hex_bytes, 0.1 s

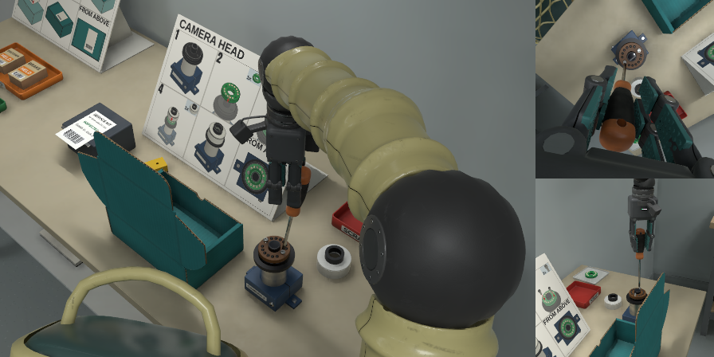R 34 760 760, 0 100 1, 15 -1 99, 31. Camera 1832, 0 70 72, 100 -1 0

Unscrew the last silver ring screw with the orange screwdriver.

7FE803825800800800CCB
